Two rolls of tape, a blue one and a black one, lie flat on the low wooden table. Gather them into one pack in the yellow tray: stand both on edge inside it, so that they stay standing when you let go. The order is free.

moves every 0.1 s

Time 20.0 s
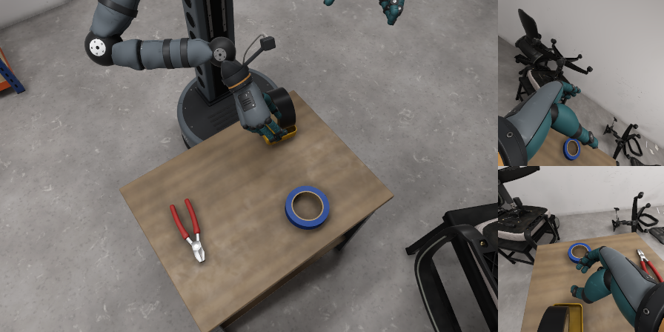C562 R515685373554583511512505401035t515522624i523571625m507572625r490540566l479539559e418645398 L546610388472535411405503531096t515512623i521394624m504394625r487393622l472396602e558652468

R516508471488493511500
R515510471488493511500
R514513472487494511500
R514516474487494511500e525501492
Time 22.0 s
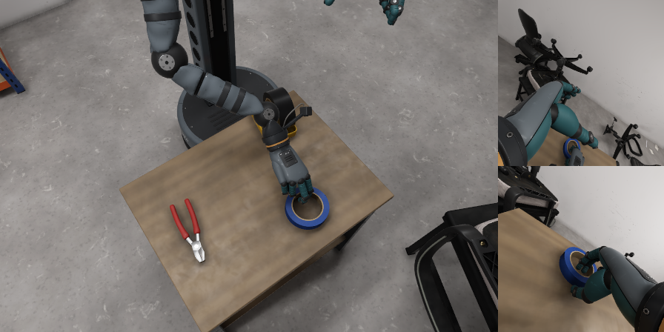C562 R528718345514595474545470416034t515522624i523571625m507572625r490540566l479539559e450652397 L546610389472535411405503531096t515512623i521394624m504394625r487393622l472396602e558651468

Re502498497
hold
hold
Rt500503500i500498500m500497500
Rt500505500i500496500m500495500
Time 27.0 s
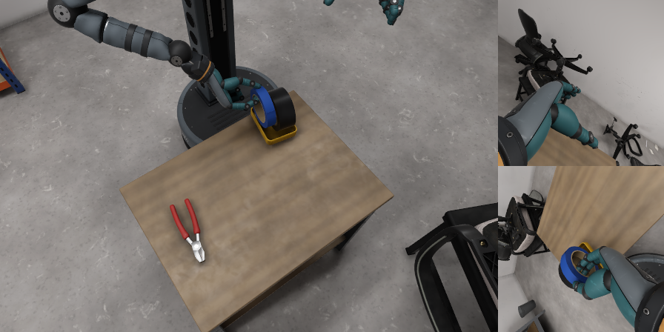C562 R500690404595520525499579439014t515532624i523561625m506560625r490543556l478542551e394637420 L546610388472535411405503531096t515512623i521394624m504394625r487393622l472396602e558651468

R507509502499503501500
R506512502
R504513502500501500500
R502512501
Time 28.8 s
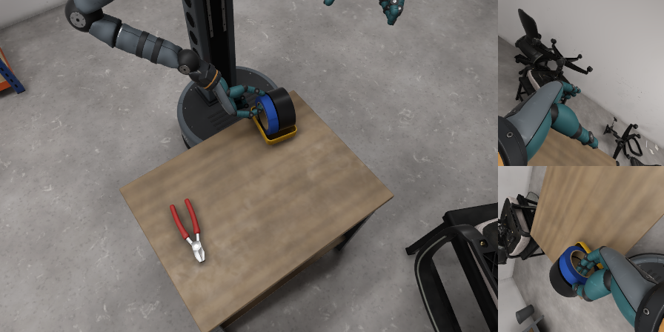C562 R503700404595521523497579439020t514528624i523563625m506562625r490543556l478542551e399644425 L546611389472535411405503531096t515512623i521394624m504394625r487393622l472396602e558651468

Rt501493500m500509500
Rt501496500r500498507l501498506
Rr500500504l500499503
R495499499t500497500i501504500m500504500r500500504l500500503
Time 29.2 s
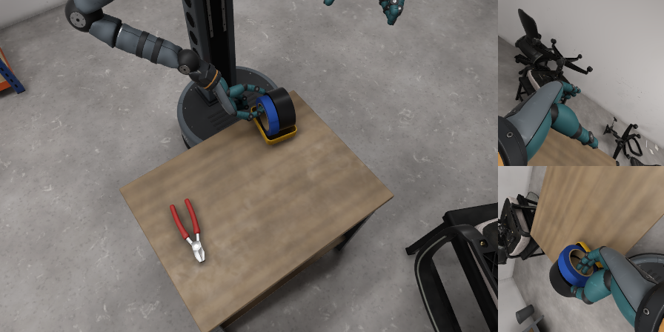C562 R503700404595521522497579439034t515522624i523571626m506571625r490541562l478540556e399644425 L546610389472535411405503531096t515512623i521394624m504394625r487393622l472396602e558651468

R487499495t500496500i501505500m500505500r500500502l500500502
R478498490r500500502
R471495487i500502500r500500502
R470489487t500495500i500504500m500504500l501500501
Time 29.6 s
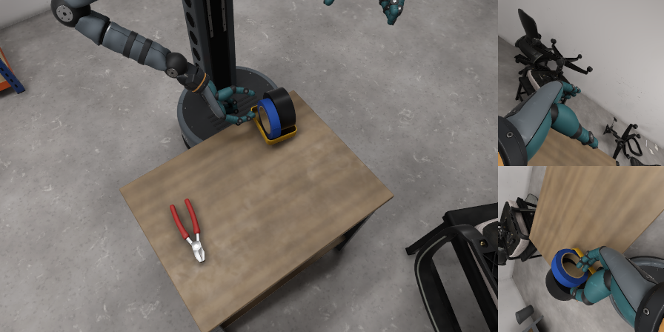C562 R494699400595521522497579439043t515518624i524576626m506576625r490541565l478540558e394637421 L546610388472535411405503531096t515512623i521394624m504394625r487393622l472396602e558651468

R473480489t500490500i500509500m500509500r500499501
R479474492t500490500i500510500m500510500r500499501
R487472495l500499501
R493473497
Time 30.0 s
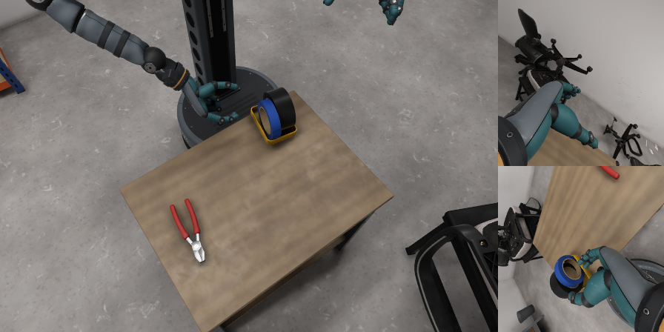C562 R484688396595521523497579439062t515508624i524586626m506586625r490540566l479540559e387622417 L546610388472535411405503531096t515512623i521394624m504394625r487393622l472396602e558652468

R495475498
R497482500
R499492501
hold
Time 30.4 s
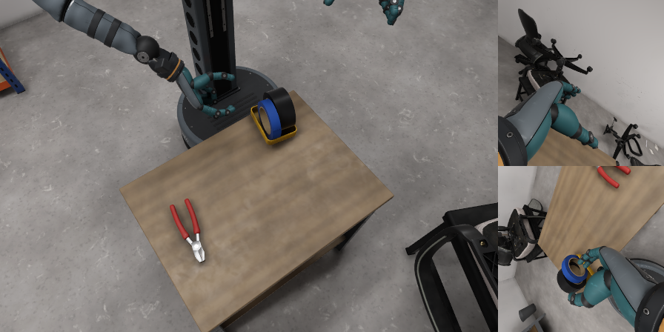C562 R483681395595521522497579439064t515507624i524586626m506587625r490540566l479539559e385615416 L546610388472535411405503531096t515512623i521394624m504394625r487393622l472396602e558652468

hold
hold
hold
hold
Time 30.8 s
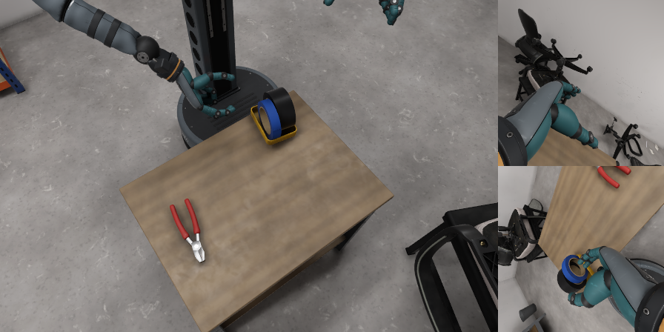C562 R483681395595521522497579439064t515507624i524586626m506587625r490540566l479539559e385615416 L546610388472535411405503531096t515512623i521394624m504394625r487393622l472396602e558651468

hold
hold
hold
hold
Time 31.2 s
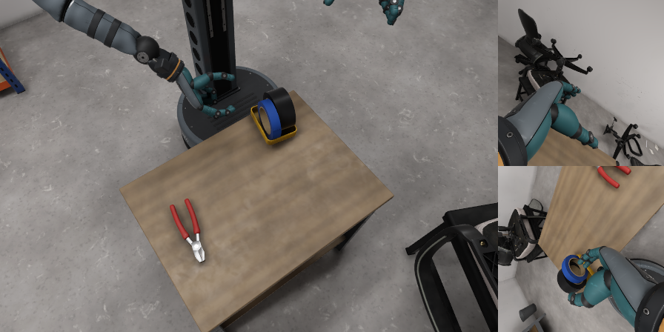C562 R483681395595521522497579439064t515507624i524586626m506587625r490540566l479539559e385615416 L546610388472535411405503531096t515512623i521394624m504394625r487393622l472396602e558651468

done
